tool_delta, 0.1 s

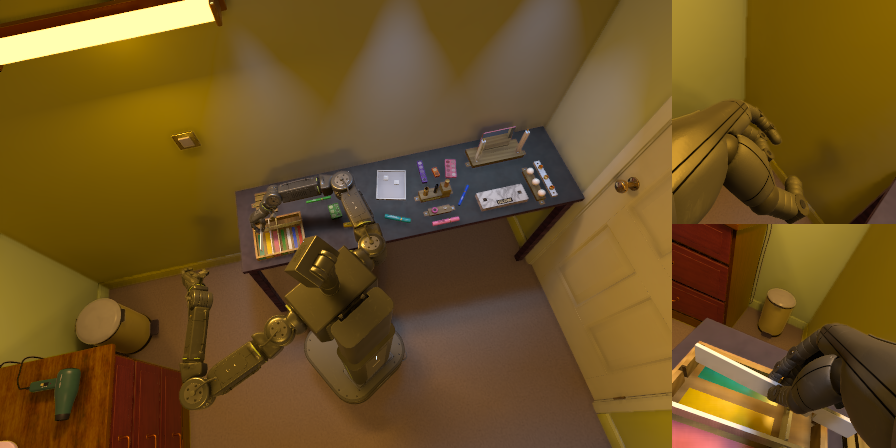R -462 1510 758, 2 95 -32, -100 0 -7, 0, tips 12 32 104, 20 45 106, 5 44 105, -9 36 47, -18 35 43. L -646 1364 528, 12 64 76, 99 0 -15, 24, tips 13 -14 91, 13 -65 92, 5 -36 62, -8 -34 55, -18 -33 50. Base. Camera 1586, -8 89 45, 100 8 0

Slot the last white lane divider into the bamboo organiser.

R509501510504500487500t501510497i499496498m500495498r500500500l500500500 L500500500500500500501t500500500i500499500m500500500r500500500l500500500 B500500500
